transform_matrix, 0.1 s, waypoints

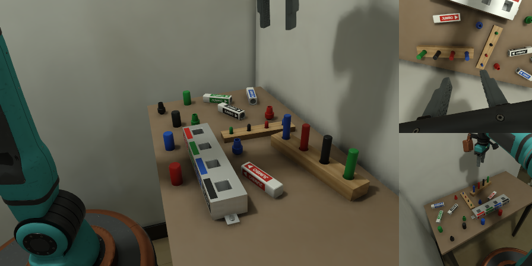R 611 -200 310, 10 3 -99, -32 95 0, 47. Camera 266 -667 402, 29 82 -49, 92 -38 -9
matrix: -0.944 -0.317 0.096 0.611 -0.315 0.948 0.031 -0.200 -0.101 -0.001 -0.995 0.310; gripper: 0.047

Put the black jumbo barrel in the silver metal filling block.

matrix: -0.666 -0.723 0.182 0.629 -0.697 0.690 0.193 -0.110 -0.265 0.001 -0.964 0.260
